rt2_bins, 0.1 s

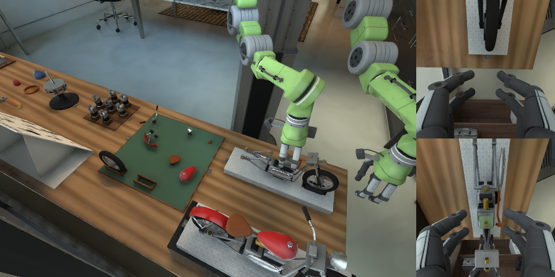R 577 -52 144, 8 15 -99, -91 42 -1, 63, tips 18 -40 147, 18 39 147, -18 40 147, -18 -40 146. L 680 154 132, 0 0 -100, -91 42 0, 39, tips 19 27 147, 18 -28 146, -18 -27 147, -18 27 146. Base. Camera 989 -327 689, -66 1 -75, -1 100 2

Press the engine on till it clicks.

0 126 123 130 122 131 128 126 128 128 128 128 128 128 128 128 128 128 128 128 128 128 128 128 128 128 177 128 128 128 128 128 128 128 128 128 128 128 128 128 128 128
